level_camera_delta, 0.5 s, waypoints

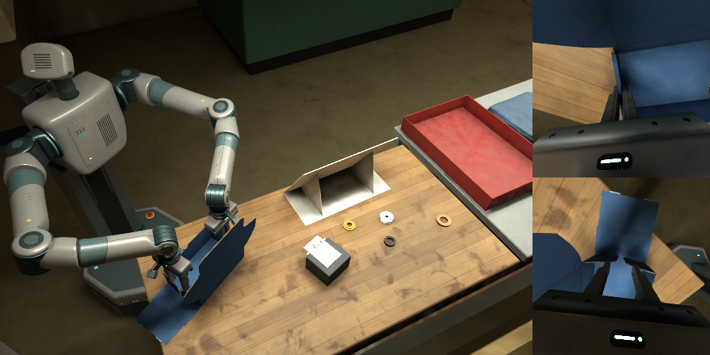R -327 1259 668, -2 100 0, -83 -1 56, 51. L -186 1297 865, 1 100 0, -58 1 -81, 8. Base. Camera 1348, -2 74 67, 100 3 0

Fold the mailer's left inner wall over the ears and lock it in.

R502514500501499500505 L500534500501500500498 B500500500
